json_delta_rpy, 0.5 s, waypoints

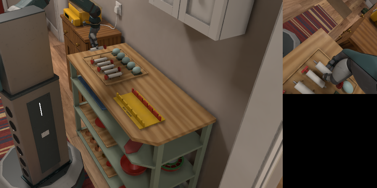R 54 -576 90, -57 18 -80, 76 -25 -60, 16, tips 15 29 124, 21 60 126, 4 60 125. Base. Camera -1258 574 976, 50 -64 -59, -76 -65 6

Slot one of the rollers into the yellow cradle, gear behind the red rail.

{"arm": {"position": {"x": 0.0, "y": 0.0, "z": 0.1}, "grip": 0.01, "thumb": {"thumb_x": 1.0, "thumb_y": 15.0, "thumb_z": -4.0}, "index": {"index_x": -1.0, "index_y": -9.2, "index_z": -3.0}, "middle": {"middle_x": 0.0, "middle_y": -5.1, "middle_z": -2.0}}, "base": {"forward": -5.1, "left": 0.1, "turn_left": -1.5}}
